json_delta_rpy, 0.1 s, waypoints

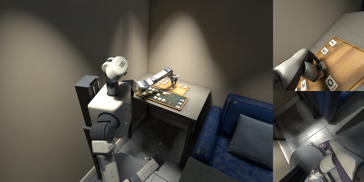R 285 -30 622, -74 26 -62, 67 25 -70, 96, tips 15 -12 123, 21 106 124, 4 106 125, -13 107 122, -28 104 102. L 408 832 806, 1 3 -100, -56 -83 -3, 12, tips 15 -27 124, 16 -66 125, 7 -43 72, -10 -40 63, -21 -39 57. Base. Camera 371 -682 1672, -21 81 -54, 97 24 -2

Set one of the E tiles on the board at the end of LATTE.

{"right": {"position": {"x": 0.1, "y": -0.1, "z": -0.1}, "rotation": {"roll": -0.2, "pitch": -0.8, "yaw": 0.1}}, "left": {"position": {"x": 2.1, "y": -49.2, "z": 18.1}, "rotation": {"roll": -0.5, "pitch": 0.1, "yaw": -13.5}, "grip": 0.00, "thumb": {"thumb_x": 1.0, "thumb_y": -12.6, "thumb_z": -3.0}, "index": {"index_x": 0.9, "index_y": 12.0, "index_z": -3.0}, "middle": {"middle_x": 0.0, "middle_y": 0.0, "middle_z": -4.0}, "ring": {"ring_x": 0.0, "ring_y": 0.0, "ring_z": -3.9}, "little": {"little_x": 0.6, "little_y": 0.0, "little_z": -0.9}}, "base": {"forward": -0.3, "left": 0.0, "turn_left": -0.1}}
